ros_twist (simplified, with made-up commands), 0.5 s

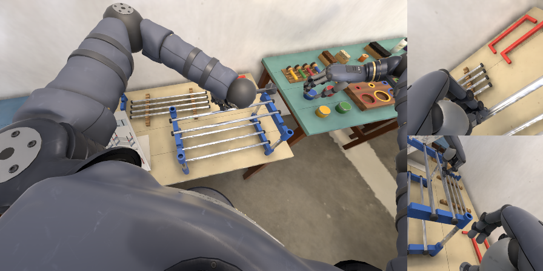R 636 -178 267, -4 34 -94, -11 93 34, 36, tips 15 21 124, 24 72 126, 6 72 125, -10 40 66, -21 39 60. L 466 106 218, 1 0 -100, -78 -62 -1, 0, tips 15 -48 121, 24 -47 125, 5 -46 123, -10 -41 59, -22 -41 53. Base. Head 25 63. Camera 103 26 686, 41 19 -89, 42 -91 0

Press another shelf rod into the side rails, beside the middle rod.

right_twist: {linear: {x: 0.000, y: 0.000, z: 0.000}, angular: {x: 0.00, y: 0.00, z: 0.00}}
right_gripper: {position: 0.036}
right_thumb: {thumb_x: 0.000, thumb_y: 0.000, thumb_z: 0.000}
right_index: {index_x: 0.000, index_y: 0.000, index_z: 0.000}
right_middle: {middle_x: 0.000, middle_y: 0.000, middle_z: 0.000}
right_ring: {ring_x: 0.000, ring_y: 0.000, ring_z: 0.000}
right_little: {little_x: 0.000, little_y: 0.000, little_z: 0.000}
left_twist: {linear: {x: -0.001, y: 0.000, z: -0.009}, angular: {x: 0.00, y: 0.02, z: -0.01}}
left_gripper: {position: 0.000}
left_thumb: {thumb_x: 0.013, thumb_y: -0.076, thumb_z: -0.049}
left_index: {index_x: -0.015, index_y: 0.043, index_z: -0.024}
left_middle: {middle_x: -0.002, middle_y: 0.038, middle_z: -0.025}
left_ring: {ring_x: 0.000, ring_y: -0.003, ring_z: -0.002}
left_little: {little_x: -0.001, little_y: 0.000, little_z: -0.003}
cmd_vel: {linear: {x: 0.000, y: 0.000}, angular: {z: 0.000}}
head: {pan: 0.00, tilt: 0.00}
